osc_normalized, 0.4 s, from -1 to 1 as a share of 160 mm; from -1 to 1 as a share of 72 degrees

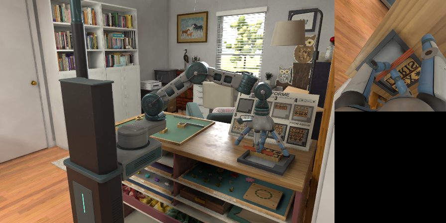R 366 -489 67, -1 -5 -100, 100 -7 0, 4, tips 0 -12 157, 107 0 150, 0 12 157, -107 0 151. Base. Camera -655 -725 500, 78 57 -26, 59 -81 -1

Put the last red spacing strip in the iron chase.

[-0.002, -0.095, -0.062, -0.006, 0.002, -0.007, 1.00, 0.000, 0.000, 0.000, 0.000, 0.000, 0.000, 0.000, 0.000, 0.000, 0.000, 0.000, 0.000, 0.000, 0.000, 0.000]
